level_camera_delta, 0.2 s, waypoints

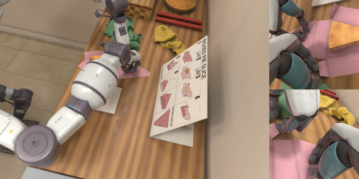R 54 836 698, -5 100 2, 74 2 68, 6, tips 21 44 153, 30 70 154, 6 71 153. L 0 817 836, -7 94 34, -47 -33 82, 13, tips 21 -42 153, 30 -76 155, 6 -75 154. Camera 857, 9 82 56, 99 -10 0

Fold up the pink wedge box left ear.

R500511499500500500499t500502499i500501500m500501501 L490497497500500501499t500500501i500501499m499500500
